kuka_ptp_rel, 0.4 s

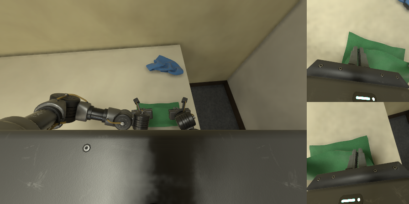R joints 6 24 -70 106 47 -62 23, 397 -136 244, 59 5 -80, 8 -100 0, 5. L joints 40 18 -108 102 7 -86 104, 391 65 249, 58 5 -81, 9 -100 0, 6. Torso joints 944. Base. Head 0 66. Camera 110 0 995, 41 0 -91, 0 -100 0

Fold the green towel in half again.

R: PTP_REL {A1 -0.02, A2 -4.11, A3 13.07, A4 -7.20, A5 -23.06, A6 -1.27, A7 9.80}
R: GRIP(6.8)
L: PTP_REL {A1 -8.38, A2 0.03, A3 18.21, A4 -8.22, A5 -7.80, A6 7.77, A7 -9.50}
L: GRIP(7.3)
